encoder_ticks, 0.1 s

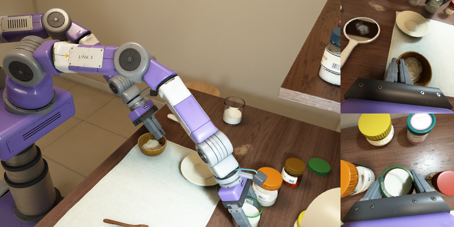R joints 67 60 -44 56 68 27 142, 76 -863 37, 3 -54 -84, -100 -5 0, 72. L joints -44 96 31 66 108 -9 18, 240 -482 41, -5 -72 -69, -100 2 5, 8. Torso joints 204. Camera -473 -918 717, 72 40 -57, 49 -87 2
2813,2734,1542,2688,2820,2357,3669,72,1549,3136,2396,2800,3280,1950,2247,8,204

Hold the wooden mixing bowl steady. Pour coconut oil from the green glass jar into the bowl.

2812,2733,1542,2691,2821,2356,3669,62,1549,3137,2396,2800,3280,1950,2247,0,204
